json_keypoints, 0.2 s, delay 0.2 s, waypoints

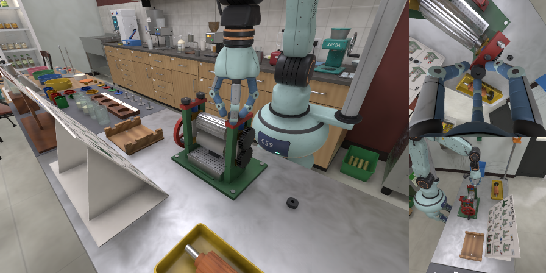R 403 37 229, -1 0 -100, -13 99 0, 34, tips 0 -26 146, 21 12 146, -22 12 147. Base. Camera 751 278 424, -61 -59 -52, -69 72 -1
{"arm": {"points": [403.2, 37.0, 348.6, 406.1, 9.9, 228.7, 399.0, 63.4, 228.6], "thumb": [0.0, -25.5, 146.4], "index": [21.5, 12.3, 146.4], "middle": [-21.5, 12.1, 146.8]}, "base": [0.0, 0.0, 0.000]}

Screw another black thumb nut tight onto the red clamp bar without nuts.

{"arm": {"points": [403.5, 37.7, 347.8, 420.1, 25.1, 227.6, 384.7, 49.5, 227.9], "thumb": [0.0, -19.7, 146.4], "index": [18.7, 10.8, 146.5], "middle": [-14.7, 8.1, 146.9]}, "base": [0.2, 0.5, 0.001]}
